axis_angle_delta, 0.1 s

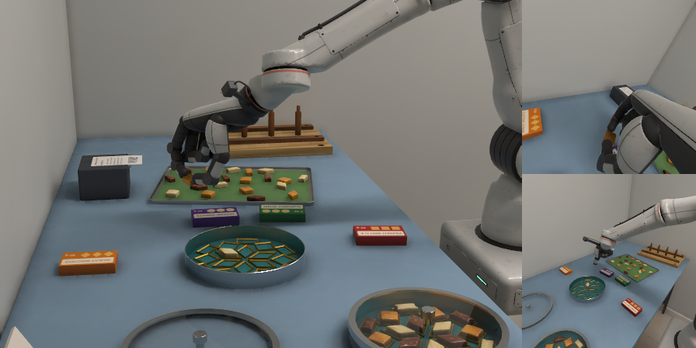R 722 -72 110, 31 8 -95, 60 -79 13, 8, tips 24 44 155, 25 85 157, 9 63 92, -15 60 82, -31 58 74. Base. Camera 777 1225 526, -14 -94 -30, -99 15 0

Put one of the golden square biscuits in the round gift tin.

position: -0.7 5.7 -0.3; rotation: -0.68 0.73 0.00 1.4; gripper: 0.0; thumb: 0.0 0.4 -0.2; index: 0.0 -0.4 -0.2; middle: 0.0 -0.1 0.1; ring: 0.0 0.0 0.0; little: 0.1 0.0 0.0
base: 0.0 0.0 0.0
